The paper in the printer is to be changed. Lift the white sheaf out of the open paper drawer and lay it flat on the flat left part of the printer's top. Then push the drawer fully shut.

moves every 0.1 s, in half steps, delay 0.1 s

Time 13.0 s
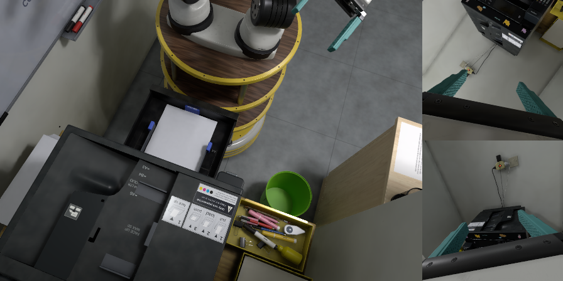C568 R448642413500512401400504501110e521629529 L565646376438520424576539447110e573627508

hold
L497504499499502498500
L493512498496508495500
L486524496492514490500
L483532493489518487500
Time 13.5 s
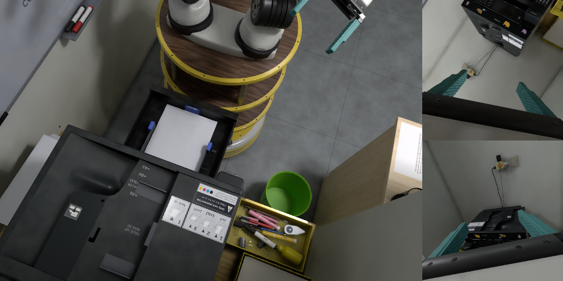C568 R448642413500512401400504501110e521629529 L564647375435520426575535444110e575627507

L478540493488522483500
L476546491487526479500
L474548492487528479500
L474550492487526479500
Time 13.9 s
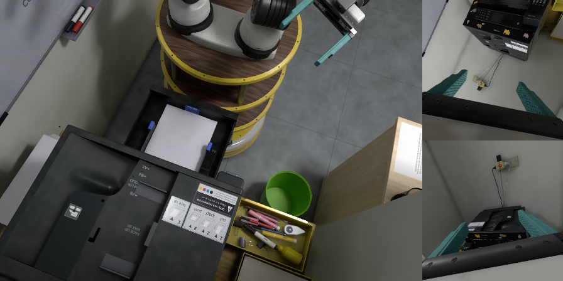C568 R448642413500512401400504501110e521629529 L559657373426523437567519428110e584625500

L474550492487526479500
L474552492485526480500
L472554493485528480500
L470554493487528479500
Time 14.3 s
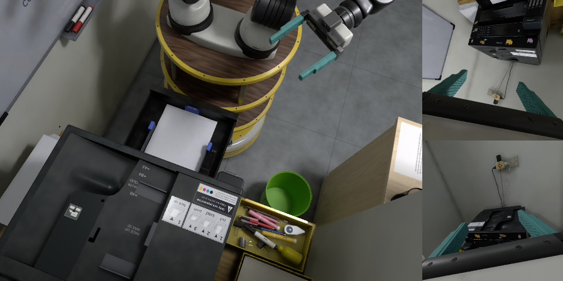C568 R448642413500512401400504501110e521629529 L553668371418528450552501415110e591621489

L470556493486526477500
L470558493486526477500
L468558494487526479500
L468558494487526479500
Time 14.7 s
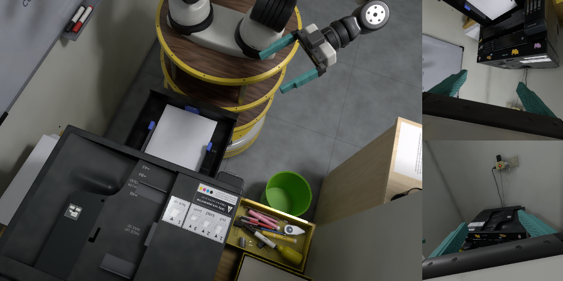C568 R448642413500512401400504501110e521629529 L546681370415538464532484407110e594616474

L469560496485526480500
L470560498485526480500
L470560498487526479500
L470562498487526479500
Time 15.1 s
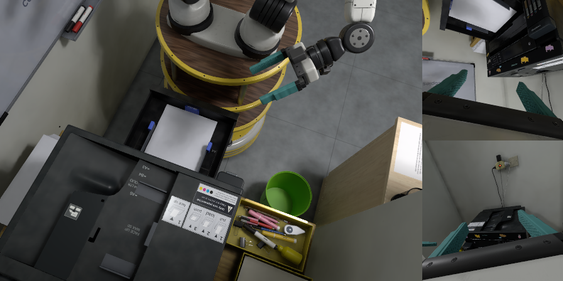C568 R448642413500512401400504501110e521629529 L539694368415547477510471405110e590613458

L468562500487528479500
L468562500487528479500
L468562500484526478500
L469562502484526478500
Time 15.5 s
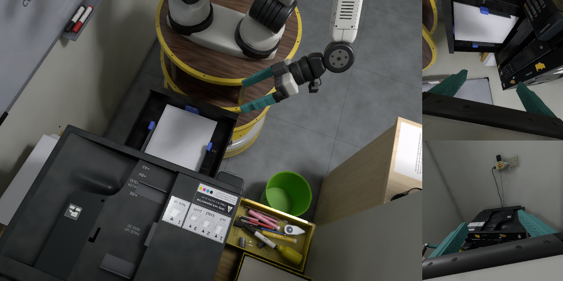C568 R448642413499512401400504501110e521629529 L532709367420559489484461409110e583610443

L472560503485526480500
L473560501487526479500
L472562503487526479500
L472562503485526480500
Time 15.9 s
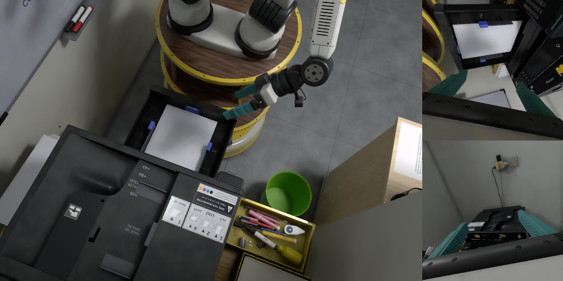C568 R448642413499512401400504501110e521629529 L526722367429570497460456420110e574611431

L473560503485526480500
L473560503485526480500
L473560503485526480500
L475560502486526477500e444512466
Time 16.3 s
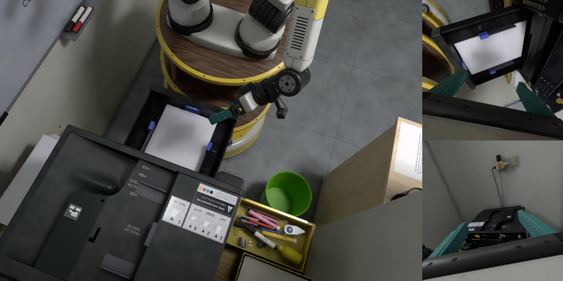C568 R448642413499512401400504501110e521629529 L519736368440580502438456435110e565612422

L477558499486526477500
L474558498485526480500
R501498504 L476558498485526480500
L478558497485526480500
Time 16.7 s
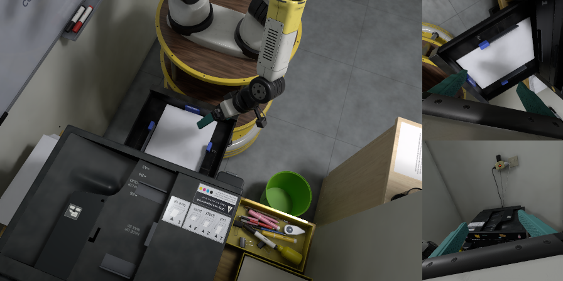C568 R448642413499512401400504501110e521629529 L514750367455589504420461454110e553615414

L477556495485526480500
L477554495485526480500
L479552494485524480500
L479546494488522483500
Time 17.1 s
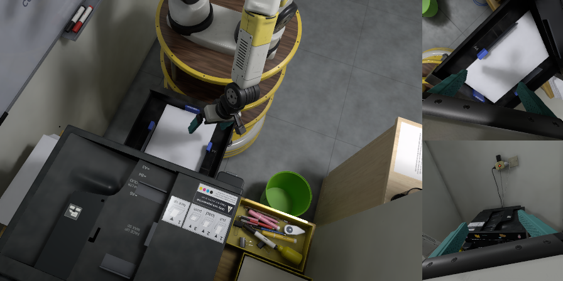C568 R448642413499512401400504501110e521629529 L509762366470595501407471476110e540620408

L484536495491518486500
L489524498492514490500
L496514499
L500504500497502499500
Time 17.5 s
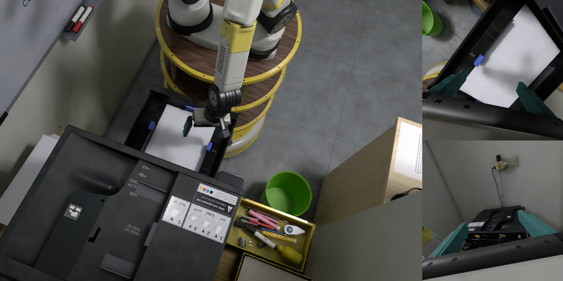C568 R448642413500512401400504501110e521629529 L505770365479598498403479490110e530625405

hold
L501498502
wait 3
L503498503
hold
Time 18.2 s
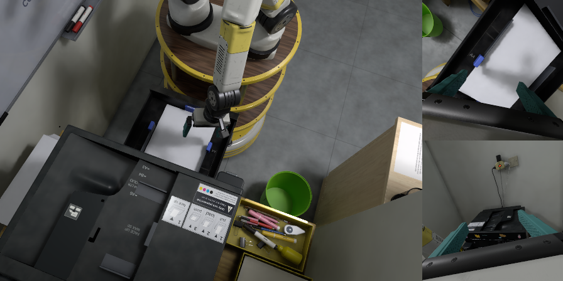C568 R448642413500512401400504501110e521629530 L505770365479598498403479490110e530625405

hold
L501502502
L500514506501500497500
L499530511500500494500
